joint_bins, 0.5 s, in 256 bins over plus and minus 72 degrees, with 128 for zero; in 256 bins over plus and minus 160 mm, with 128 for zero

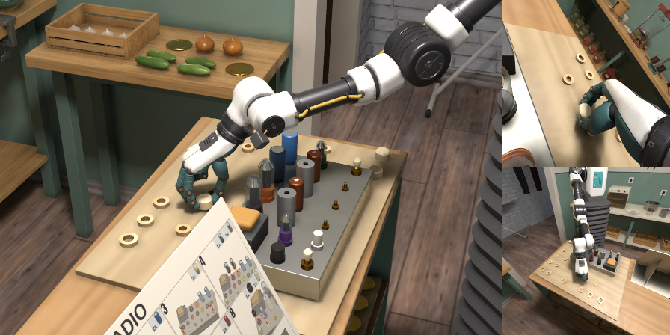R joints 42 6 38 1 -43 6, 649 -311 34, 0 0 -100, 99 -15 0, 23, tips 16 28 124, 23 66 125, 6 67 125, -10 40 61, -21 40 55. Torso joints 458. Base. Camera 1064 848 882, -34 -77 -53, -91 41 0

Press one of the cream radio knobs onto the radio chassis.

115 132 173 140 95 116 22 128 128 128 128 128 128 128 128 128 128 128 126 128 128 126 128 128 128 128
